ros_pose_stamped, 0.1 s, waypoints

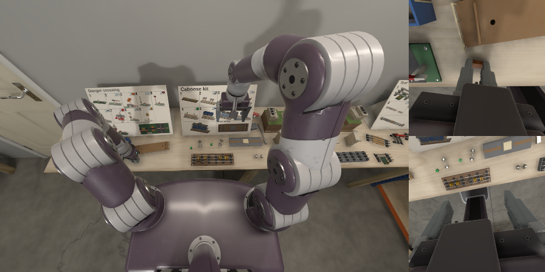R 399 -107 328, 0 0 -100, 0 -100 0, 94. L 332 390 18, -1 -1 -100, -18 -98 1, 17. Base. Head 0 60. Camera 9 2 859, 50 0 -87, 0 -100 0
right_pose: {position: {x: 0.3993, y: -0.1065, z: 0.3279}, orientation: {x: 1.000, y: 0.000, z: -0.001, w: 0.001}}
right_gripper: {position: 0.0940}
left_pose: {position: {x: 0.3318, y: 0.3903, z: 0.0175}, orientation: {x: 0.996, y: -0.092, z: -0.002, w: 0.003}}
left_gripper: {position: 0.0174}
base: {forward: 0.0000, left: 0.0000, turn_left: 0.000}
head: {pan: 0.001, tilt: 1.051}

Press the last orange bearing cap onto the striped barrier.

right_pose: {position: {x: 0.3993, y: -0.1066, z: 0.3279}, orientation: {x: 1.000, y: 0.000, z: 0.000, w: 0.000}}
left_pose: {position: {x: 0.3310, y: 0.3907, z: 0.0183}, orientation: {x: 0.996, y: -0.091, z: -0.001, w: 0.001}}
left_gripper: {position: 0.0002}
base: {forward: -0.0001, left: 0.0001, turn_left: -0.001}
head: {pan: 0.003, tilt: 1.048}
